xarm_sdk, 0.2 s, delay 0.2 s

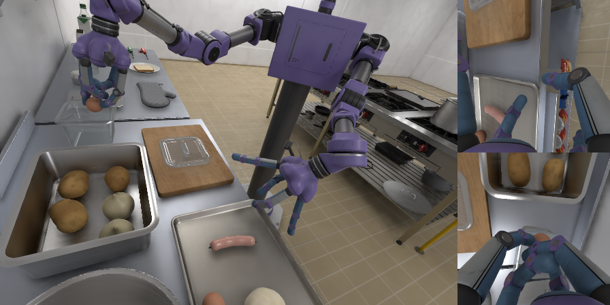R 755 -598 200, 19 -10 -98, -5 -99 10, 34, tips 0 -10 175, -14 0 154, -1 44 192, 25 0 113. L 768 -84 34, 6 -61 -79, -97 14 -19, 45, tips 0 33 179, 144 0 159, 0 -32 179, -144 0 159. Camera 1248 -158 510, -81 -8 -58, -23 96 18
right.set_servo_cartesian([755.4, -598.0, 199.6, 174.4, -11.1, -1.9])
right.set_gripper_position(150)
right.move_thumb(0.0, -9.6, 175.2)
right.move_index(-14.1, -0.1, 153.6)
right.move_middle(-1.3, 44.4, 191.9)
right.move_ring(25.2, -0.1, 113.2)
left.set_servo_cartesian([768.3, -84.4, 34.5, -166.7, -35.5, -106.2])
left.set_gripper_position(196)
left.move_thumb(0.0, 32.7, 179.0)
left.move_index(144.5, 0.0, 159.0)
left.move_middle(0.0, -32.1, 178.6)
left.move_ring(-144.5, 0.0, 159.0)

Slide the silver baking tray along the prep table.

right.set_servo_cartesian([722.3, -674.2, 196.2, 174.8, -9.3, -12.6])
right.set_gripper_position(84)
right.move_thumb(0.0, -3.8, 171.7)
right.move_index(-16.4, 0.0, 151.8)
right.move_middle(-0.9, 31.8, 189.8)
right.move_ring(25.7, -0.1, 113.8)
left.set_servo_cartesian([768.5, -87.6, 20.3, -166.5, -35.4, -106.2])
left.set_gripper_position(194)
left.move_thumb(0.0, 32.3, 178.3)
left.move_index(146.2, 0.0, 157.2)
left.move_middle(0.0, -32.2, 179.0)
left.move_ring(-146.3, 0.0, 157.2)
